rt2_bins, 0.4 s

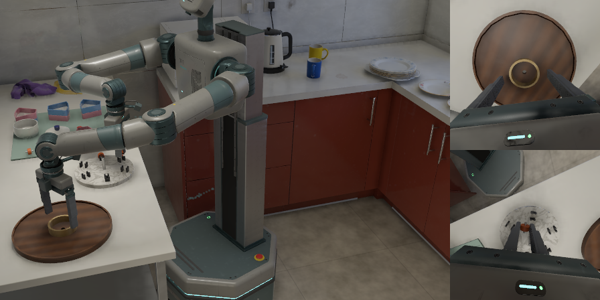R 457 -18 89, 0 -1 -100, 78 63 -1, 25. L 798 211 62, 0 0 -100, -26 97 0, 120. Base. Camera 1264 1701 1104, -53 -70 -48, -79 61 0

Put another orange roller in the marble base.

0 130 141 113 128 128 130 255 128 129 128 128 128 128 16 128 128 128
